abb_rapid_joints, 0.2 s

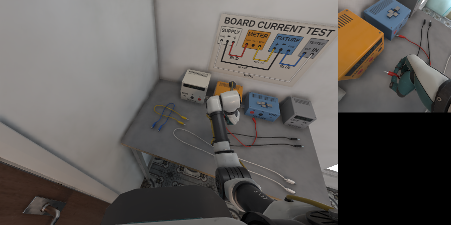R joints 22 6 82 -14 -93 108, 523 -330 41, 37 27 -89, -20 -91 -36, 0, tips 18 35 106, 19 57 107, 6 45 63, -10 42 56, -22 41 51. Torso joints 435. Base. Head -3 52. Camera 68 -8 681, 62 -3 -79, -6 -100 0
MoveAbsJ [22.2,5.6,82.2,-14.3,-93.1,107.5], vmax, fine, tool0;
g_MoveTo 0.2;
Set_thumb [17.8,35.5,105.7];
Set_index [19.0,56.6,107.0];
Set_middle [6.4,44.7,62.9];
Set_ring [-9.7,41.9,56.5];
Set_little [-21.9,41.4,51.1];
Set_torso [434.6];
Set_base [0.0,0.0,0.0];
Set_head [-3.3,51.5];

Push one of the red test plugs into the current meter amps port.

MoveAbsJ [25.9,1.0,77.6,-15.8,-95.2,120.1], vmax, fine, tool0;
g_MoveTo 0.0;
Set_thumb [18.3,40.3,103.7];
Set_index [19.4,51.6,104.1];
Set_middle [6.4,44.6,63.1];
Set_ring [-10.7,42.6,55.9];
Set_little [-21.5,41.4,51.0];
Set_base [-0.1,-0.1,0.0];
